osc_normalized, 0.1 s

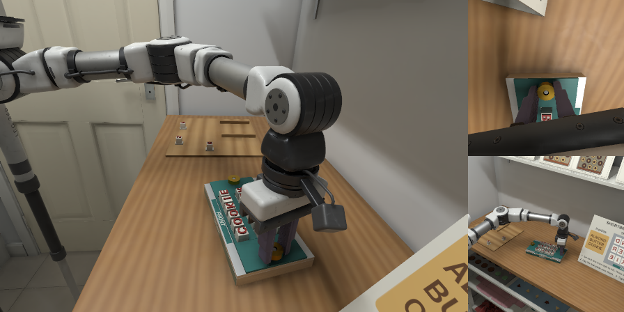R 714 -409 41, 0 0 -100, -97 -25 0, 25. Base. Camera 571 -639 329, 26 85 -45, 96 -26 5

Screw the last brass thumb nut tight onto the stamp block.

[0.000, 0.000, 0.000, 0.003, -0.006, -0.341, 0.68, 0.000, 0.000, 0.000]
